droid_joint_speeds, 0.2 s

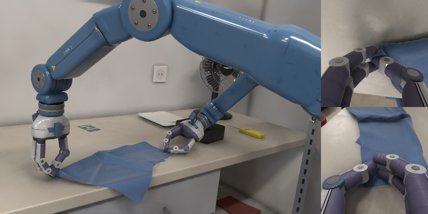R joints 99 -11 56 77 -66 -66, 634 81 18, -4 88 -47, 91 23 35, 0, tips 0 -5 143, 12 6 145, -12 10 146. L joints 117 30 59 -14 -53 79, 625 480 28, 4 -1 -100, 14 -99 1, 0, tips 0 4 145, 12 -4 148, -12 2 146. Torso joints 766. Camera -111 730 372, 76 -61 -21, -61 -79 8

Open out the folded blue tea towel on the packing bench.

[0.07, -0.03, 0.12, -0.12, -0.08, 0.24, 0.76, 0.000, -0.039, 0.007, 0.000, 0.018, 0.003, 0.000, 0.036, 0.005, -0.13, -0.04, -0.23, 0.22, -0.01, -0.12, 1.00, 0.000, 0.000, 0.000, 0.000, 0.000, 0.000, 0.000, 0.000, 0.000, 0.001]
